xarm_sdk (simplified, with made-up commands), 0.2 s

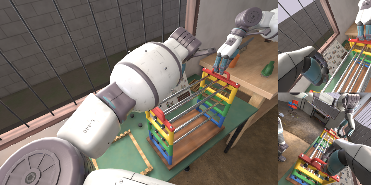R 568 -210 438, 1 6 -100, -3 100 6, 8, tips 21 43 153, 33 72 154, 9 71 155. L 613 73 489, 0 0 -100, -91 41 0, 23, tips 21 -37 153, 33 -80 154, 9 -80 155. Base. Camera 211 444 918, 68 -30 -67, -51 -85 -13
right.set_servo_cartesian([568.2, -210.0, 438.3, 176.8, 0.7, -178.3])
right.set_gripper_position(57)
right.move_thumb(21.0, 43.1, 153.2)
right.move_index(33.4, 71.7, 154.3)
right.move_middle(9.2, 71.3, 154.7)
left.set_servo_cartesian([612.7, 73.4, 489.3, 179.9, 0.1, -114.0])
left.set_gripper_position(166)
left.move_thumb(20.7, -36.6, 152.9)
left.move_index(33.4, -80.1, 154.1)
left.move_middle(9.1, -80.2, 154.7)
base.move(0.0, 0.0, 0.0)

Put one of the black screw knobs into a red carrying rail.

right.set_servo_cartesian([568.1, -209.9, 433.1, 176.8, 0.7, -178.3])
right.set_gripper_position(0)
right.move_thumb(21.2, 54.5, 150.0)
right.move_index(32.5, 66.3, 152.6)
right.move_middle(8.7, 64.7, 151.8)
left.set_servo_cartesian([612.6, 73.4, 489.6, 180.0, 0.1, -114.0])
left.set_gripper_position(61)
left.move_thumb(21.3, -47.6, 150.0)
left.move_index(32.6, -75.0, 152.7)
left.move_middle(9.2, -74.4, 152.9)
base.move(0.0, 0.1, 0.0)
